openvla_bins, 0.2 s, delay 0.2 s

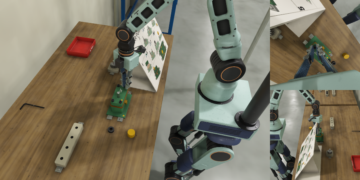R -43 -29 1020, -4 69 73, 74 51 -44, 10. Base. Camera 822, 3 -69 -72

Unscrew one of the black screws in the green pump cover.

128 128 128 131 74 72 0 128 128 128
